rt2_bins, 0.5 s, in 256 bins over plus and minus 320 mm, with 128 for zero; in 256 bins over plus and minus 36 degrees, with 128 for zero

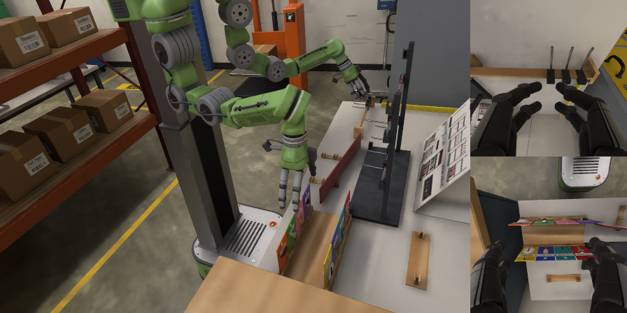R 501 -348 255, 0 0 -100, 0 100 0, 126, tips 18 -74 147, 18 74 147, -18 74 147, -18 -74 147. L 515 517 117, 52 0 -85, 0 100 0, 21, tips 19 18 147, 18 -19 147, -18 -19 147, -18 19 147. Base. Camera 761 -995 863, -47 68 -56, 87 46 -17

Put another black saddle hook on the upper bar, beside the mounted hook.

0 128 128 128 128 128 128 0 128 128 128 128 128 128 128 128 128 128 128 128 128 128 123 129 127 128 212 128 128 128 128 128 128 128 128 128 128 128 128 128 128 128
